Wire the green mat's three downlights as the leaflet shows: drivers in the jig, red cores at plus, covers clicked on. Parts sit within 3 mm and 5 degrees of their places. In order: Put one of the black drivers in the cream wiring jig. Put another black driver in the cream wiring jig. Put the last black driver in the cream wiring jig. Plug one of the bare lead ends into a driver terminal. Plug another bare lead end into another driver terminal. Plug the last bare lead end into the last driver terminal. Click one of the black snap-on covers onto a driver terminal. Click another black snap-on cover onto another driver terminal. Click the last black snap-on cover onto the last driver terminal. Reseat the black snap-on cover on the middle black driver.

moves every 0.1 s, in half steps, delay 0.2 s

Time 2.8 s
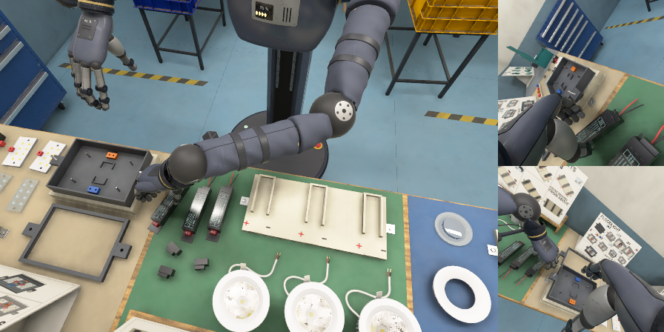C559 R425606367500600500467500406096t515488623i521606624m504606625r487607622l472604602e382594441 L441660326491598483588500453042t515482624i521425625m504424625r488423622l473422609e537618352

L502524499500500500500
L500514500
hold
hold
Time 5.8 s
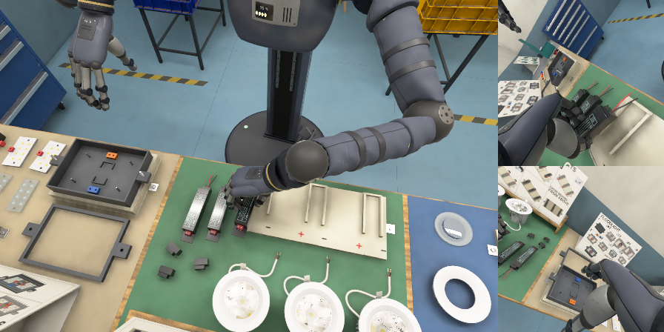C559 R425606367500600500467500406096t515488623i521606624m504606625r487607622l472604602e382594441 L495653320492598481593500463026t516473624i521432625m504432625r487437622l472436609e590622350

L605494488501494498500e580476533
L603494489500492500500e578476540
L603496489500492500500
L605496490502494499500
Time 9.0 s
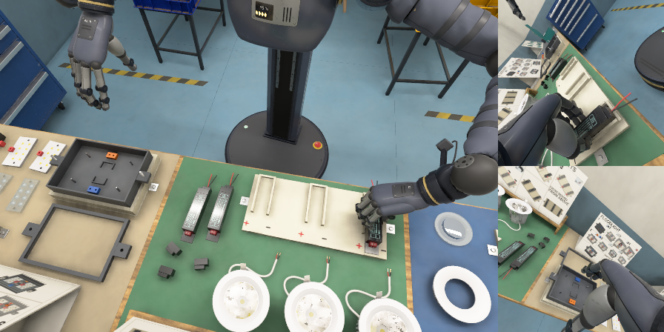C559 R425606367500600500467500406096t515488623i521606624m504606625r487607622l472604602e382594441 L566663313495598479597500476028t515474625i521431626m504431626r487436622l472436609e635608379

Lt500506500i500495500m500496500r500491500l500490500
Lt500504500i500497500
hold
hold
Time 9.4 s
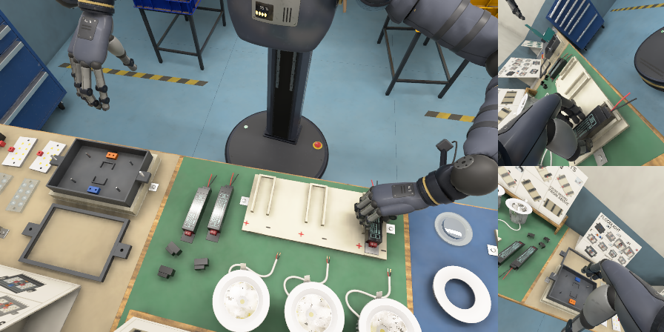C559 R425606367500600500467500406096t515488623i521606624m504606625r487607622l472604602e382594441 L567663313495598480597500476037t515479625i521427625m504427626r487430622l472429609e635608379

L500496500
L500478500
L494458500
L467450501
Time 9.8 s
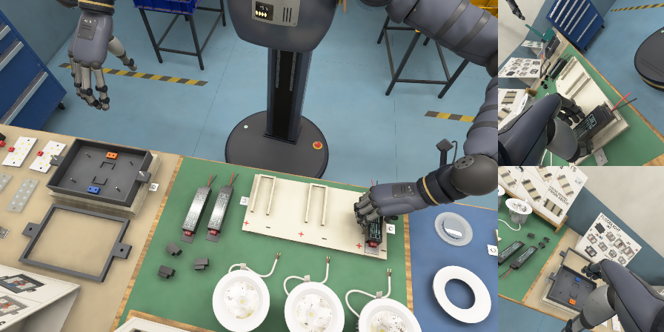C559 R425606367500600500467500406096t515488623i521606624m504606625r487607622l472604602e382594441 L567663313495598480597500476040t515481624i521425625m504426626r487425622l472424609e635608379

L437454506504500499500e476506467
L416472506506500498500e462518457
L406490505506500498500e452526451
L400498508506500498500
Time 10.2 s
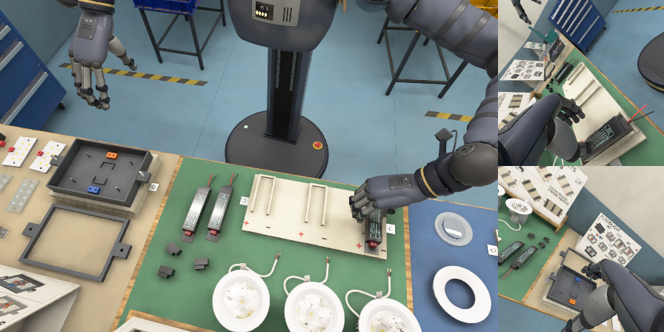C559 R425606367500600500467500406096t515488623i521606624m504606625r487607622l472604602e382594441 L559653314495598481597500476040t515481625i521425625m504426626r487425622l472424609e633608375

L400498508506500498500
L400498508506500498500
L400498508506500500500
L400498508506500500500
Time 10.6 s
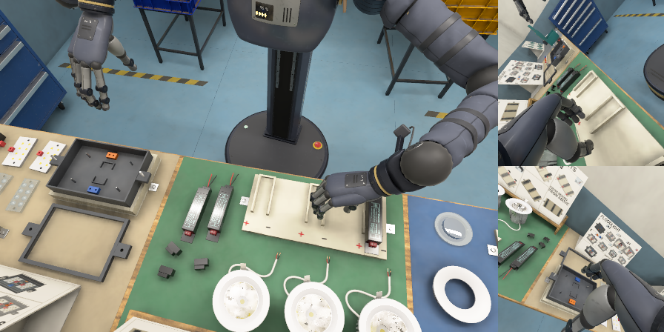C559 R425606367500600500467500406096t515488623i521606624m504606625r487607622l472604602e382594441 L538652315497599485597500476040t515481625i521425625m504426626r487425622l472424609e621614364

L402498506506500498500
L402498508506502498500
L400498508506500500500
L400498508506500498500
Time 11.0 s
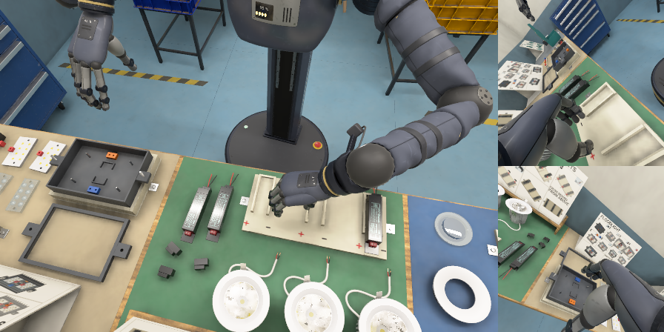C559 R425606367500600500467500406096t515488623i521606624m504606625r487607622l472604602e382594441 L513651318498600491597500476040t515481624i521425625m504426626r487425622l472424609e599619352

L400498508504500499500e415494473
L400498508504500501500
L404500507506500500500
L421514507
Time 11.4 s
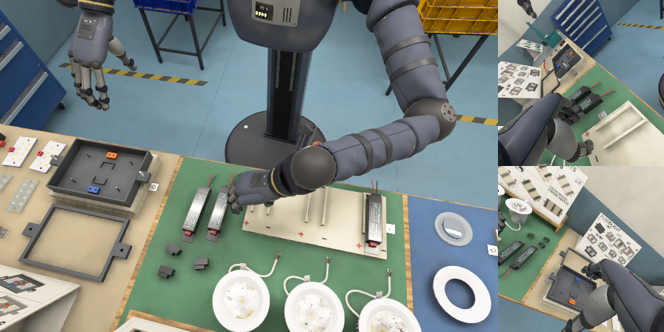C559 R425606367500600500467500406096t515488623i521606624m504606625r487607622l472604602e382594441 L493651319500600496597499475040t515481625i521425625m504426626r487425622l472424609e584619348

L441530505502500499500
L468534503
L488528501
L498516501
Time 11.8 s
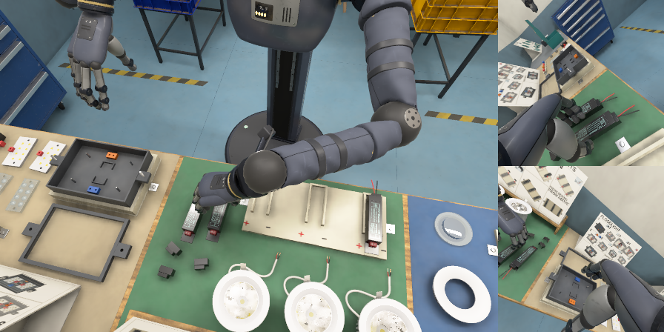C559 R425606367500600500467500406096t515488623i521606624m504606625r487607622l472604602e382594441 L475654321500600499597499475040t515481625i521425625m504426626r487425622l472423609e568620346

hold
hold
hold
L502516499502500499500
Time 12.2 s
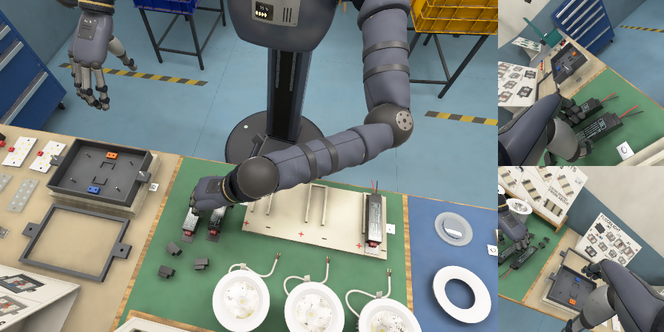C559 R425606367500600500467500406096t515488623i521606624m504606625r487607622l472604602e382594441 L474658321500600499597500475040t515481625i521425625m504426626r487425622l472423609e566621347

L502530499
L500532500
L500526500
L500514500
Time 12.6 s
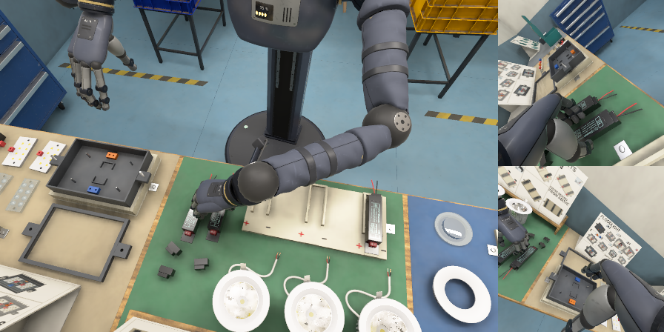C559 R425606367500600500467500406096t515488623i521606624m504606625r487607622l472604602e382594441 L474662321500600500597500475040t515481625i521425625m504426626r487425622l472423609e566623347

hold
hold
Lt500495500i500505500m500505500r500505500l500504500
Lt500494500l500505500
Lt500494500i500505500m500505500r500506500l500505500
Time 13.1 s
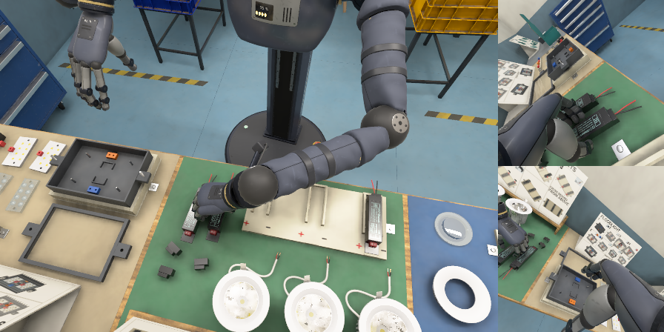C559 R425606367500600500467500406096t515488623i521606624m504606625r487607622l472604602e382594441 L474665321500600500597500475040t515481625i521426625m504426625r487425622l472424609e566624348

Lt500495500i500506500m500505500r500506500l500505500
Lt500495500m500506500r500506500l500505500
Lt500499500i500501500m500501500r500506500l501506500
Lt501491498i500503499m500501499r500502499
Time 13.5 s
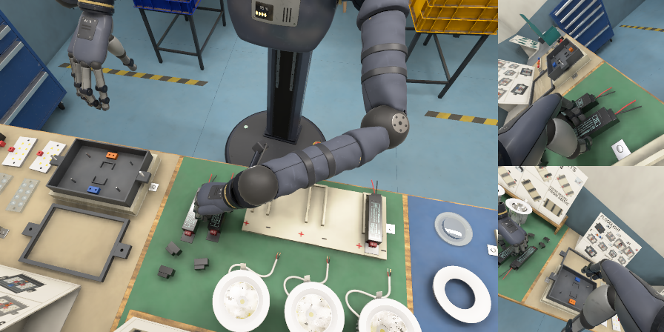C559 R425606367500600500467500406096t515488623i521606624m504606625r487607622l472604602e382594441 L474665321500600500597500475029t515475625i521432626m504432626r487432622l472430609e566624348

Lt501484496i500506498m500502498r501503499
L502496501t501480494i500508497m500504498l500501500
L506476500t501482495i500509498
L518456499501500502500t500482495i500511498m501506499l500501500
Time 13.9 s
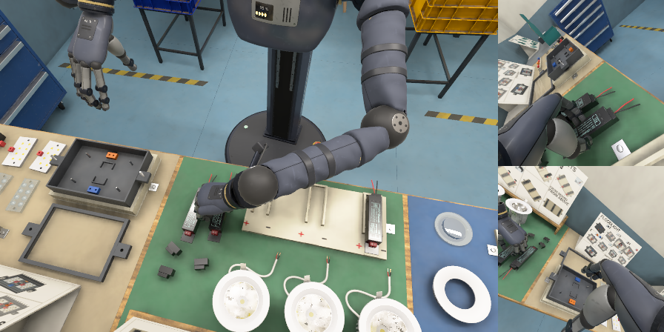C559 R425606367500600500467500406096t515488623i521606624m504606625r487607622l472604602e382594441 L474665321500600500597500475026t516474624i521432625m504432625r487434622l473436609e566624348

L552454499
L587466499e582488501
L605478496500498500500e594490508
L610488497e594494516
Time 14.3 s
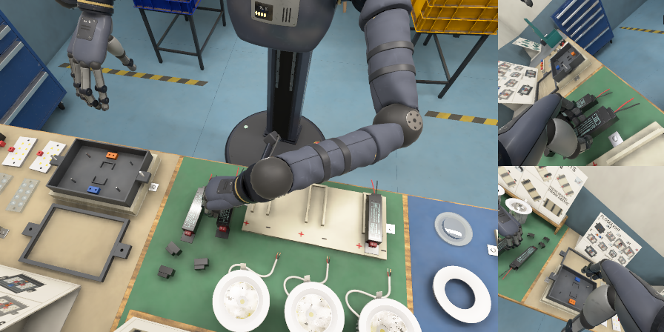C559 R424606367500600500467500406096t515488623i521606624m504606625r487607622l472604602e382594441 L482657321500600500597500475026t516474624i521432626m504433626r488434622l473436609e572622347

L610490497e592494523
L608490498502498499500e589490528
L608490498
L608494498
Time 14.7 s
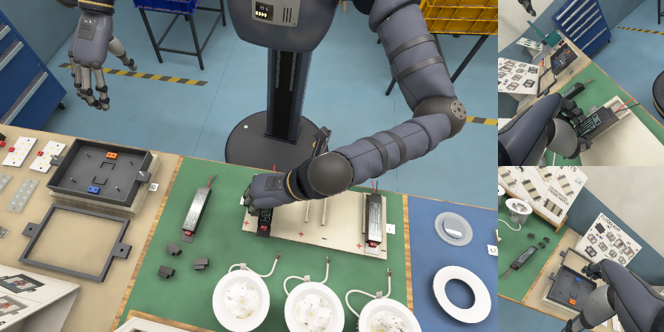C559 R425606367500600500467500406096t515488623i521606624m504606625r487607622l472604602e382594441 L506654320499600500597501477026t516474624i521433626m504433626r488434622l473436609e593621351

L598504498
L581514499500498500500
L548524499
L518528499
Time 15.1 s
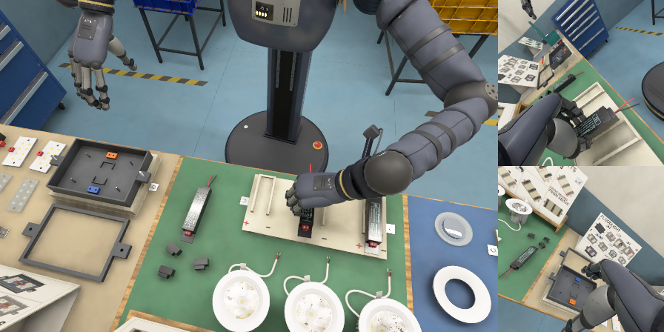C559 R425606367500600500467500406096t515488623i521606624m504606625r487607622l472604602e382594441 L531654319499600500598501478026t516474624i521433626m504433626r488434622l473436609e614618360

L504520499
L500506500
hold
Lt498482495
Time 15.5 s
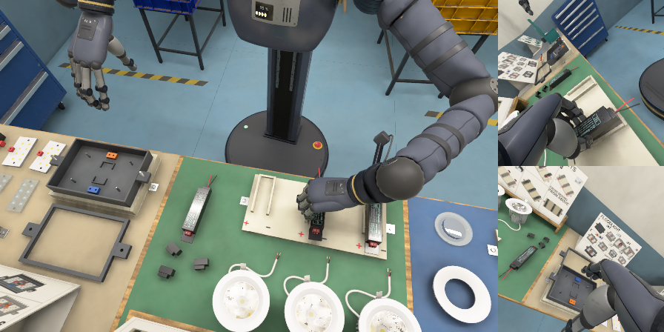C559 R425606367500600500467500406096t515488623i521606624m504606625r487607622l472604602e382594441 L533658319499600500598501478026t516474624i521433626m504433626r488434622l473436609e615618362

L500500500
L499508498502506499500
L498516499504512499500
L498516501
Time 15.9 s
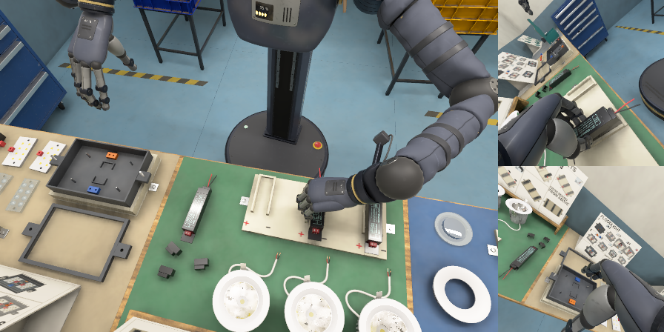C559 R425606367500600500467500406096t515488623i521606624m504606625r487607622l472604602e382594441 L533659319499600500597501477026t516474624i521433626m504433626r488433622l473436609e615619362

L500514500500502500500
L501510502
hold
hold
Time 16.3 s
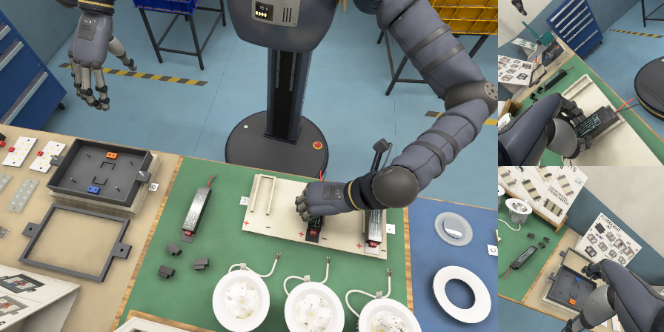C559 R425606367500600500467500406096t515488623i521606624m504606625r487607622l472604602e382594441 L533662319500600502596501473026t516474624i521433626m504433626r488434622l473436609e613620361

hold
Lt499487497i500508498m500504499r500503499
Lt500495499i500503499m500501499r500501500
Lt500501500i500499500m500499500r500499500l500499500
Lt500502500i500498500m500498500r500497500l500497500
Lt500503500i500496500m500496500r500496500l500496500
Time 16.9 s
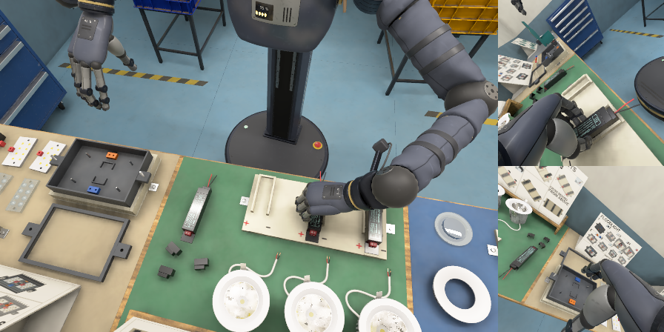C559 R425606367500600500467500406096t515488623i521606624m504606625r487607622l472604602e382594441 L533662319500600501596501473027t516475625i521433626m504433626r487434622l473436609e613620361

Lt500504500i500496500m500495500r500495500l500495500
Lt500507500i500493500m500493500r500492500l500488500
Lt499505500
hold
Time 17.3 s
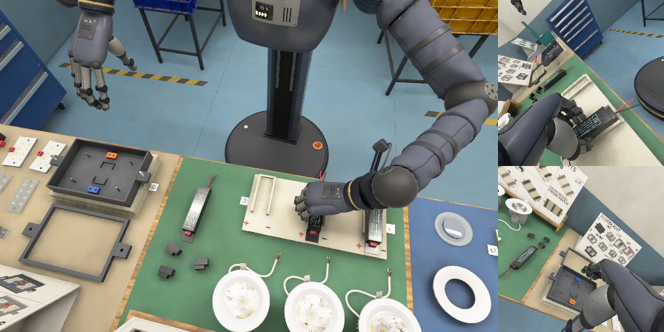C559 R425606367500600500467500406096t515488623i521606624m504606625r487607622l472604602e382594441 L533662319500600501596501473036t516479625i521428626m504428626r487428622l473431609e613620361

Lr500499499
Li500501500
Lt500499500
L500496500
L500476500
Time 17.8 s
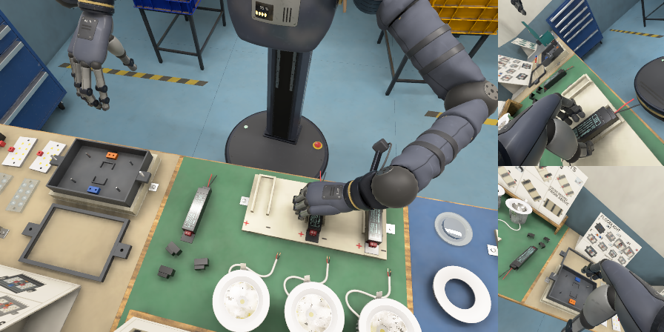C559 R425606367500600500467500406096t515488623i521606624m504606625r487607622l472604602e382594441 L533662319500600501596501473044t515483625i521424626m504424626r487423621l473422609e613620361

L492456500
L465450500
L434456501e457490467
L411474501
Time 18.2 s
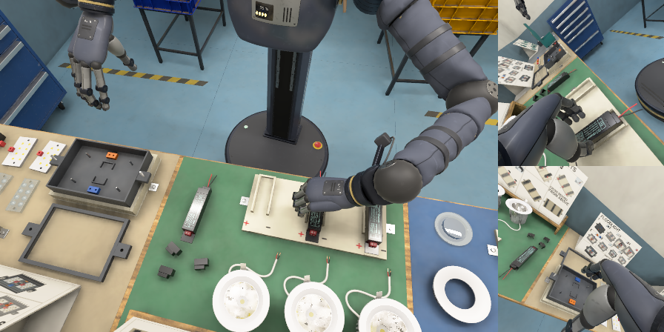C559 R425606367500600500467500406096t515488623i521606624m504606625r487607622l472604602e382594441 L531656319500600501596501473043t515482625i521425626m504424626r487423621l473422609e613619360

L401490502
L397498503
L399498503498500501500
L398498501
